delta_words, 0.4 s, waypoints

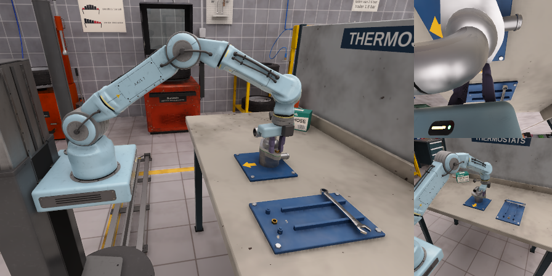R 242 347 731, 0 100 1, 95 -1 30, 24. Base. Camera 440, 0 39 92, 100 0 0

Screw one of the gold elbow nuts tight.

R right 3 up 30 tipaway 0
